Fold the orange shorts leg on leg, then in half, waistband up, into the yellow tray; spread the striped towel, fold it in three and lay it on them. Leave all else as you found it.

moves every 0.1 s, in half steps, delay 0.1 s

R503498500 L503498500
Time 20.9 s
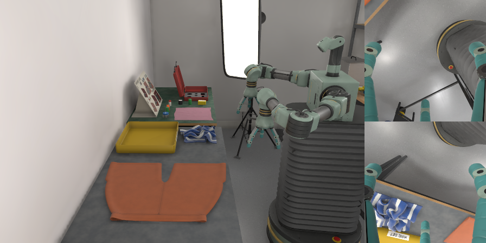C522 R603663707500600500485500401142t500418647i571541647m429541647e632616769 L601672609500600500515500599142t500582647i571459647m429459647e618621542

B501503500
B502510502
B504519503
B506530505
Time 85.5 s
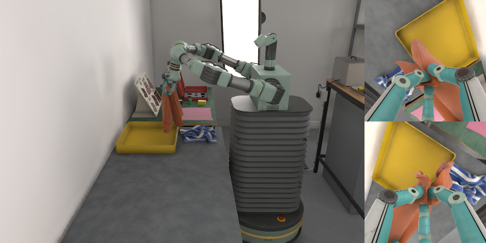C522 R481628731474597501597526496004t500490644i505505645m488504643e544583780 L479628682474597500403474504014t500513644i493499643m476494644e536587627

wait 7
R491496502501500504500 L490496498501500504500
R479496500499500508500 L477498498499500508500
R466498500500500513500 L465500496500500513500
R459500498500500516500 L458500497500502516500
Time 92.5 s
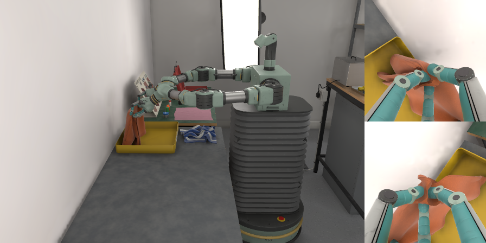C522 R430659728421561504560580497004t500490644i505505645m488504643e534619768 L427659679420560504440420503014t500513644i493499643m476494644e530621632

R545526500499500490500e504496520 L544526496501500492500
R544524499499500490500e503494516 L543524495499500490500
R541520502499500490500e502494514 L540520497499500490500
R538520501499502490500e502502511 L539518496499498490500
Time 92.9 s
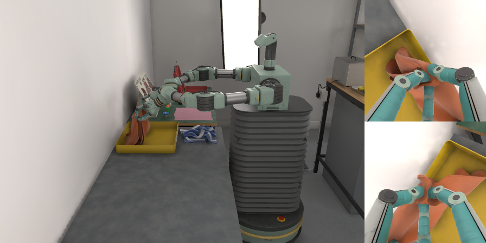C522 R437665728424565504564576497004t500490644i505505645m488504643e535618773 L434665678423564504436423503014t500513644i493499643m476494644e531622627

R535516501e501504510 L537516497498498491500
R534514502499502493500e501504510 L534514497499500493500
R531510502499500493500e501502510 L530510498499500493500
R527508501e502502506 L526508496
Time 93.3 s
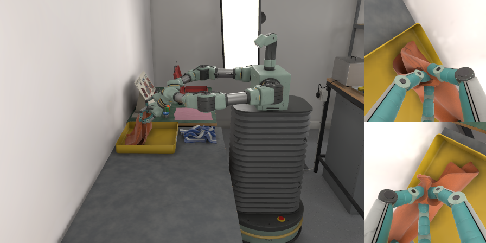C522 R443668728427568504568573496004t500490644i505505645m488504643e535618775 L440668678427568503432427503014t500513644i493499643m476494644e531622624

R518504500500500494500 L519504497
hold
hold
R503496503
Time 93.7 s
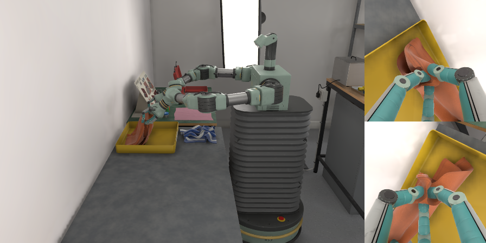C522 R446670728429570503570571496004t500490644i505505645m488504643e536617777 L444670678428570503430428503014t500513644i493499643m476494644e532622622

hold
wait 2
R510500502 L509500498500500497500
R518504503500500497500 L517504498499500493500
R527510503499500493500 L526510499498500491500
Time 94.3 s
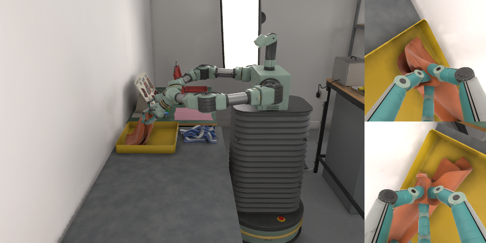C522 R446670728429571503571571497004t500490644i505505645m488504643e536617777 L444670678429570504430429503014t500513644i493499643m476494644e532622622

R530514504499500490500 L528512499498500491500
R532516504499500490500 L533516498499500490500
R535518504501500489500 L536518498500500487500
R538522504500500487500 L537522497500500487500
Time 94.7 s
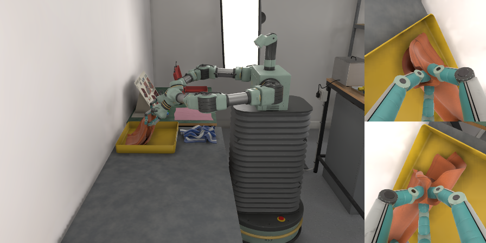C522 R451673728433574503574567497004t500490644i505505645m488504643e536617779 L449673678433574503426433503014t500513644i493499643m476495644e532622621

R539524503500500487500 L538524499498500486500
R539528503500500487500 L540528497498500486500
R539530503500502484500 L540530497498500483500
R541532502500502482500 L541532496498498483500
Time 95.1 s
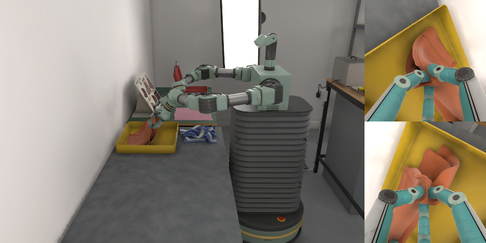C522 R457678728438579502579562497004t500490644i505505645m488504643e537618781 L455678678439579503421439504014t500513644i493499643m476495644e533623620

R541534502499500480500 L541534496499498480500
R541536502500500479500 L541536496499498480500
R540538500500500479500 L540538497499500477500
R537538500500500479500 L537538497497500479500
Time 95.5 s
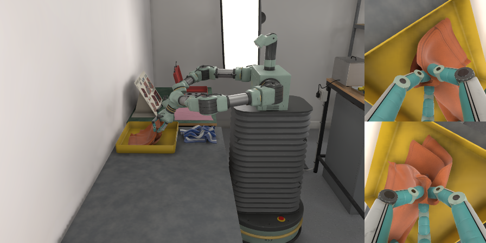C522 R464684728448585502585552496004t500490644i505505645m488504643e537620782 L462684678448585502415448504014t500513644i493499643m476495644e533624619

R535538501500500479500 L534538497497500479500
R533538501499500480500 L531538497499500480500
R530536501499502480500 L529536496499500480500
R527536501499502480500 L526536496499500480500
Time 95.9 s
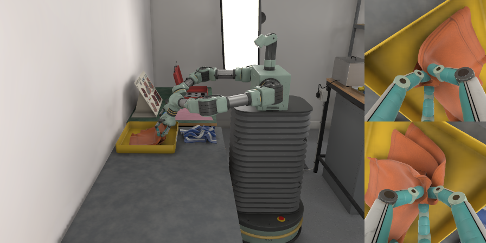C522 R470691727458591502591542496004t500490644i505505645m488504643e537622781 L467691677459591502409459504014t500513644i493499643m476495644e533626620

R523534502500502479500 L524534498499500480500
R520532501500500482500 L521532497499500480500
R518528503498500483500 L519528497498500483500
R517526501500500484500 L516526497500500484500
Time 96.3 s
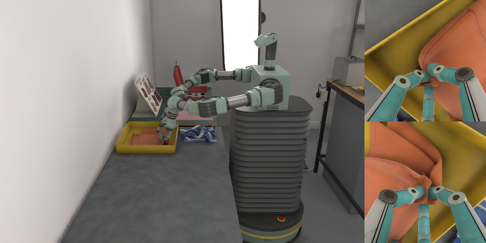C522 R473697727468595501595532496004t500490644i505505645m488504643e537625779 L471697677469595502405469505014t500513644i493499643m476495644e533628622

R514522501500500487500 L514522498500500487500
R511514501501500492500 L510516499
hold
hold
